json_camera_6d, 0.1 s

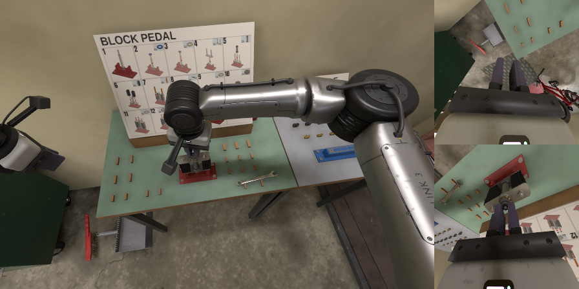R -63 12 519, 0 50 87, -99 -14 8, 9. L -387 36 446, 9 36 93, 85 46 -26, 15. Base. Head -8 60. Camera 608, 0 -50 -87
{"right": {"position": [-0.063, 0.012, 0.519], "rotation": [-0.167, 0.855, -0.490, -0.986, -0.145, 0.084], "gripper": 0.009}, "left": {"position": [-0.387, 0.036, 0.446], "rotation": [0.521, -0.811, 0.265, 0.849, 0.458, -0.265], "gripper": 0.015}, "base": [0.000, 0.000, 0.000], "head": [-0.144, 1.049]}

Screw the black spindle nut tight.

{"right": {"position": [-0.060, 0.015, 0.518], "rotation": [-0.645, 0.663, -0.380, -0.765, -0.558, 0.322], "gripper": 0.007}, "left": {"position": [-0.388, 0.036, 0.445], "rotation": [0.521, -0.811, 0.266, 0.849, 0.458, -0.265], "gripper": 0.015}, "base": [0.000, 0.000, 0.000], "head": [-0.144, 1.049]}
